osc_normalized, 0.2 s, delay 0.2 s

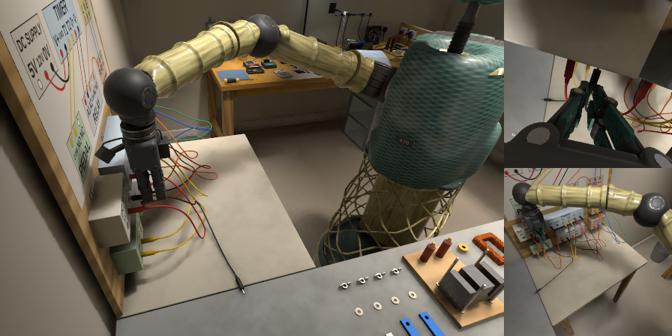R 984 -247 230, 0 0 -100, -46 -89 0, 10. Base. Camera 1171 255 676, -56 -57 -61, -73 69 3

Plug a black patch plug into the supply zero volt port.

[0.020, -0.009, 0.001, 0.000, 0.000, 0.000, 1.00, 0.000, 0.000, 0.000]
